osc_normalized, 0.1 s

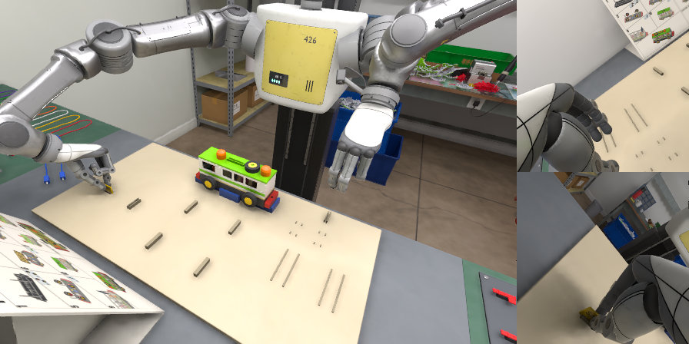R 632 -295 37, -8 26 -96, -100 -1 8, 0, tips 18 45 134, 18 58 135, 7 47 72, -11 44 63. L 473 256 185, 0 0 -100, -100 0 0, 33, tips 14 -26 134, 26 -75 135, 7 -75 135, -11 -44 71. Base. Camera 943 293 505, -73 -35 -59, -47 88 6

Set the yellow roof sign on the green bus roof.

[-0.010, 0.009, 0.056, 0.000, 0.000, 0.000, 1.00, 0.000, 0.000, 0.000, 0.000, 0.000, 0.000, 0.000, 0.000, -0.011, 0.000, 0.000, 0.000, 0.000, 0.000, 0.000, 0.000, 0.000, 0.000, 0.37, 0.000, 0.000, 0.000, 0.000, 0.000, 0.000, 0.000, 0.000, 0.000, 0.000, 0.000, 0.000, 0.000, 0.000, 0.000]
